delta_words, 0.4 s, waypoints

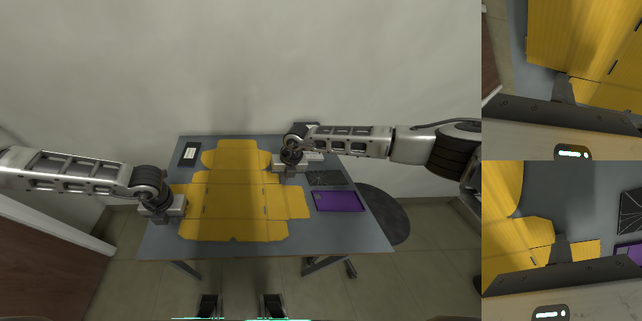R 157 499 349, 0 100 0, 100 0 0, 0. L -204 499 198, 0 100 0, 100 0 0, 0. Base. Head 0 48. Camera 1312, 0 74 67, 100 0 0

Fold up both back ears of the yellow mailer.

R right 3 up 26 away 4 tipaway 0 L left 3 up 25 near 3 tipaway 0 B500500500
